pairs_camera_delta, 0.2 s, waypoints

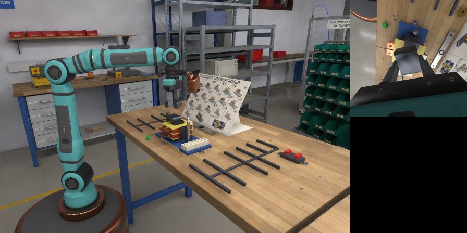R -8 -69 1201, 3 95 32, 48 -29 83, 50. Base. Camera 495, -3 -95 -31

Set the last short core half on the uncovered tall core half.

position x=+41 y=+65 z=-31 rotation rx=+0.7 ry=+26.1 rz=+8.5 grip=-10 | base forward=+0 left=-1 turn_left=+0.0
